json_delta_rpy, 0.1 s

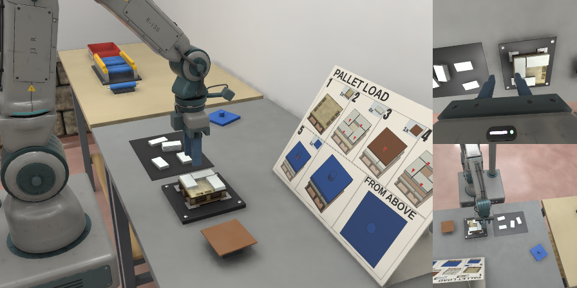R 395 35 80, 0 0 -100, -4 -100 0, 44. Base. Camera 88 -769 552, 37 81 -46, 91 -42 0

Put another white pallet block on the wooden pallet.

{"arm": {"position": {"x": 2.7, "y": 22.5, "z": 1.2}, "rotation": {"roll": -0.2, "pitch": -0.2, "yaw": -1.2}}}
